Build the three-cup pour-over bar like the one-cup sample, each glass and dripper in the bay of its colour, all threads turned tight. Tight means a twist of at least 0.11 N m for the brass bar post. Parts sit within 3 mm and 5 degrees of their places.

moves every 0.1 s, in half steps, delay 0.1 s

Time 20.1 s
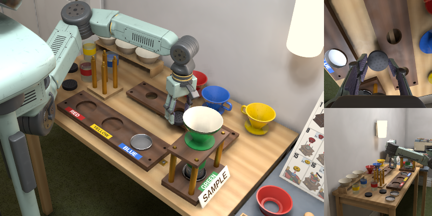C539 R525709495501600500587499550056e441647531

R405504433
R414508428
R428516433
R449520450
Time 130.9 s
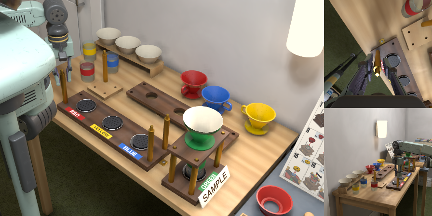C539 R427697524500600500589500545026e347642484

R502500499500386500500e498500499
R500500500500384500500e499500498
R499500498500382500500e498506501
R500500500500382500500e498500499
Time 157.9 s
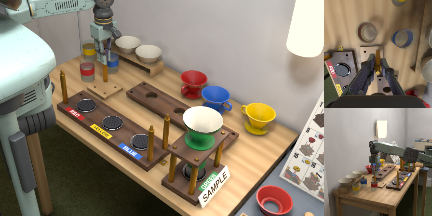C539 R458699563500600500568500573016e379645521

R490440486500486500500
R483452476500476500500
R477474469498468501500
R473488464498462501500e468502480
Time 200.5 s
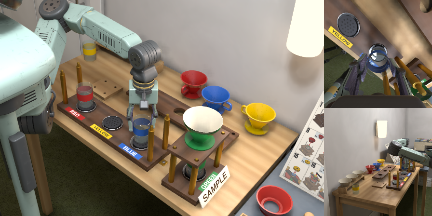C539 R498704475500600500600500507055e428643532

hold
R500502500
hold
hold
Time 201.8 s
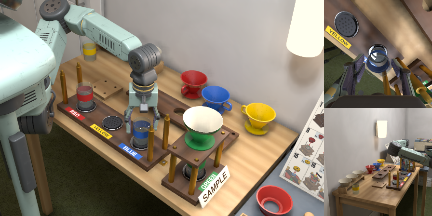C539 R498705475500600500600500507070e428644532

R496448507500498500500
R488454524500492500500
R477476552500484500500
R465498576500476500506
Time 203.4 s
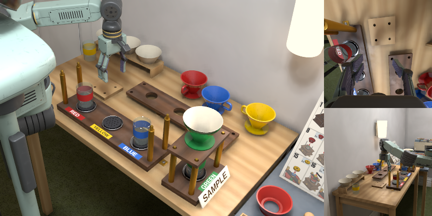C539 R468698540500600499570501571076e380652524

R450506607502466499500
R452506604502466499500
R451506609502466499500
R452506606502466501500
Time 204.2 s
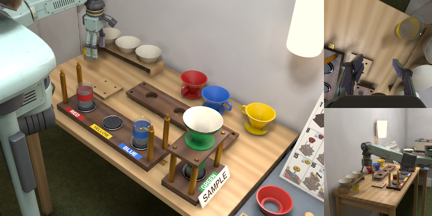C539 R447701584500600499529501596076e381655525

R456506603502468501500
R465506584502474501500
R477502558502482501500
R487500535502488501500
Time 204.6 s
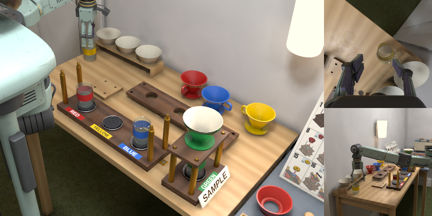C539 R438702604500600499507501600076e390656529

hold
hold
hold
R502500501
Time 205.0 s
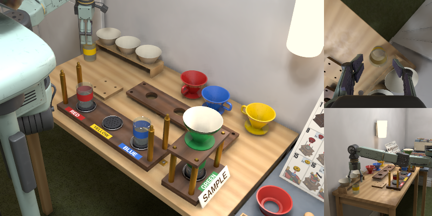C539 R436702608500600499502501600076e393656531

hold
hold
R500500500
R500502500
R500510500
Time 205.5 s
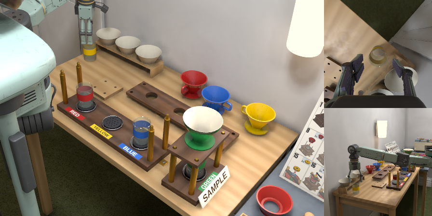C539 R436702608500600500502500600076e393656531

R500522500
R500540500
R500550500
R500546500
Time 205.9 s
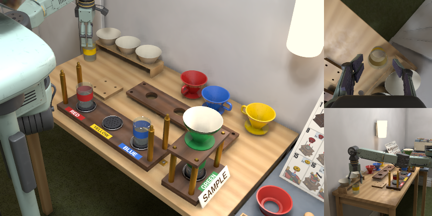C539 R436706608499600500502500600076e392658531

R500530500
R500514500
hold
hold
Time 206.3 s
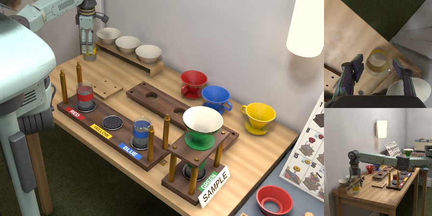C539 R436713608500600500502500600076e391661531

R500500500500500500475
hold
hold
hold
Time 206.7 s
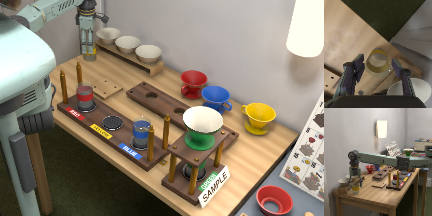C539 R436713608500600500502500600068e391662531

hold
hold
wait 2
R501486496
R505470486
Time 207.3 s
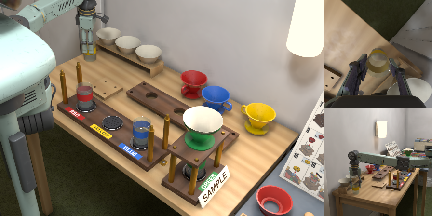C539 R436713608500600500502500600054e391662531

R511450466
R520442443
R527448418
R531462400
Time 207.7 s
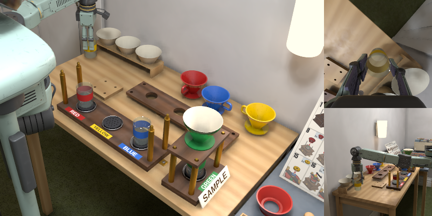C539 R438705602499600500502500600054e387657529

R534474391
R536480391498500499500
R537480386
R537480386
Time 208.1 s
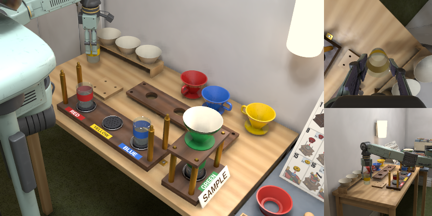C539 R444699584499600501502499600054e378652522

R534480391
R535482393
R536482391
R537482386
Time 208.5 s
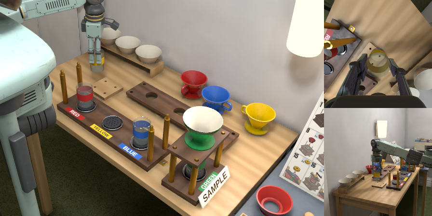C539 R452695559500600501502499600054e373648518

R538484388
R538488388
R538496388
R536504391
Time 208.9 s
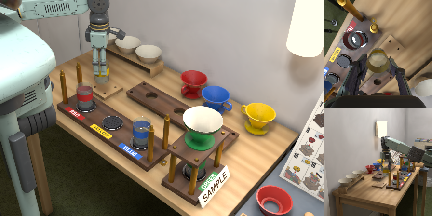C539 R459692538500600501502499600054e372643515

R538514388e525492514
R536518391e533510528
R535524393e541506530
R530526407e546510531
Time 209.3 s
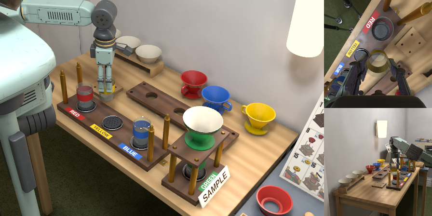C539 R467694513500600501502499600054e377641518

R524524429e540522533
R516518454e532524526
R509508479
hold
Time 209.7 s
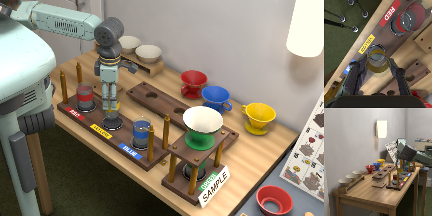C539 R471699498500600500502500600054e386644524

hold
hold
R500506500
R500516500
R500524500
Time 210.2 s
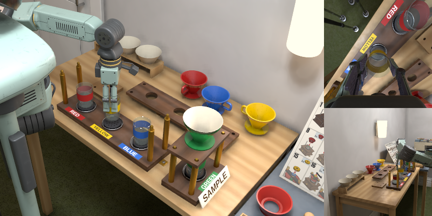C539 R472700497500600500502500600054e386644524

R500526500
R500520500
R500514500
hold
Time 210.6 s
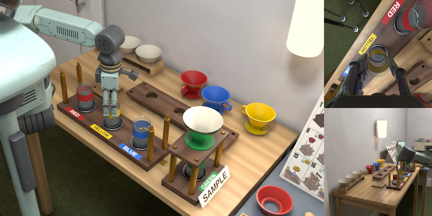C539 R472704497500600500502500600054e386646525

hold
hold
R500502500500500500516
hold
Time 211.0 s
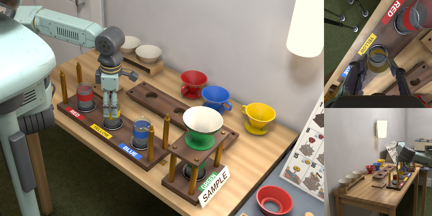C539 R472705497500600500502500600055e386646525

hold
hold
hold
hold
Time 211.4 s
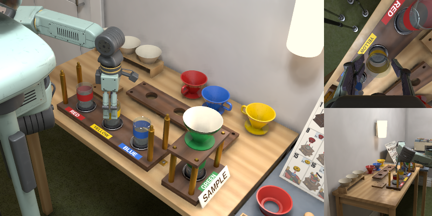C539 R472706497500600500502500600071e386646525

R500492500
R500480500
R502464501
R507450504500502500500
R523450508500508500500
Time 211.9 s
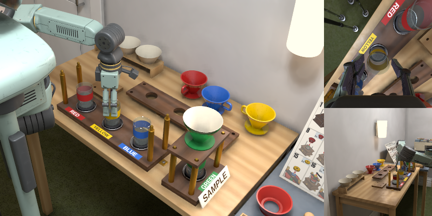C539 R472702497500600500502500600071e386645524

R545466515500516500500
R568488521500524500540
R586506528500528500500
R598522531500532500500
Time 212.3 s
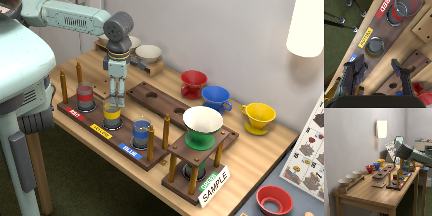C539 R480695500500600500512500599071e395642527

R597536529502532499500
R595544530502532499500
R593544530501532498500
R593544530499532498500
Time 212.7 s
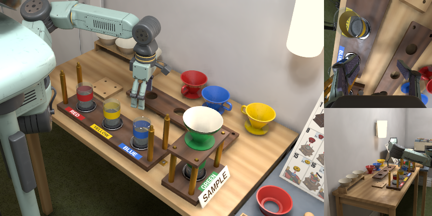C539 R498700505499600500531500595096e415646533

R593544529499530498500
R591544529501530498500
R585542529501528498500
R571536524501524498500
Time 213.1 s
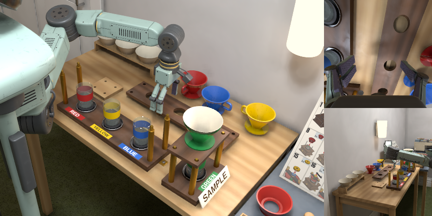C539 R519709512499600499554501584111e432652534

R548526516501516498500
R527514509501510498500
hold
hold
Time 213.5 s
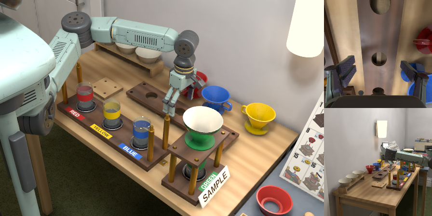C539 R530715515500600499564501577111e442657534

hold
R500508500
R502516499
R502528499
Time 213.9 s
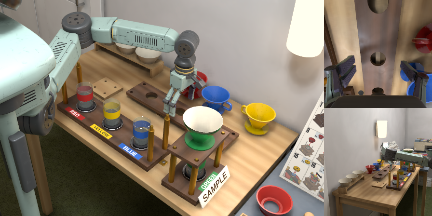C539 R530716516500600500564500576111e442657534

R499534498
R498532501
R500522500
R500510500
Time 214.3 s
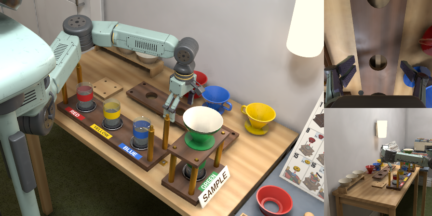C539 R530722515500600500564500577111e442660534

hold
R500500500
R500500500500500500477
hold
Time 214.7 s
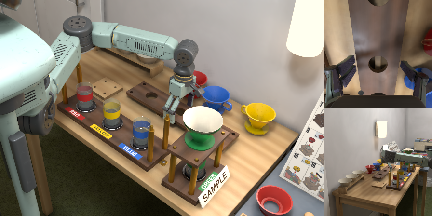C539 R530723515500600500564500577111e442660534

hold
hold
hold
hold
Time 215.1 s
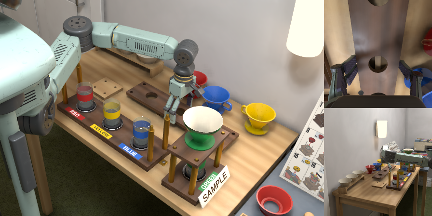C539 R530723515500600500564500577100e442660534

hold
hold
R496486501
R490468503
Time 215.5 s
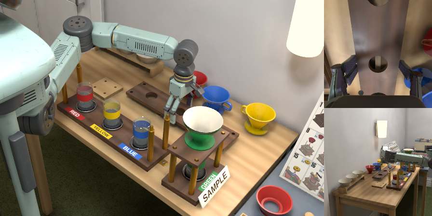C539 R530723515500600500564500577100e442660534

R477440506
R459420511
R438414517
R424416517
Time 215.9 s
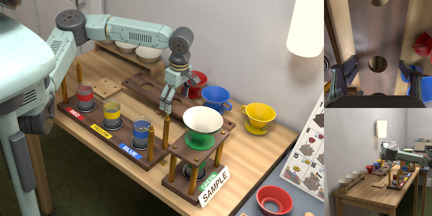C539 R526713517500600500564500576100e437655534

R414424511
R412424505
R412426495
R413428486
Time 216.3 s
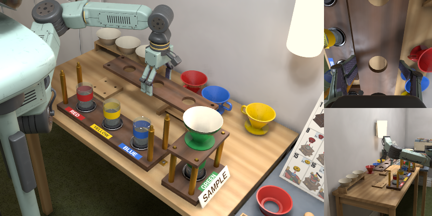C539 R507695519501600500564499576100e420648533

R412430474
R413436462
R411454448
R414474436
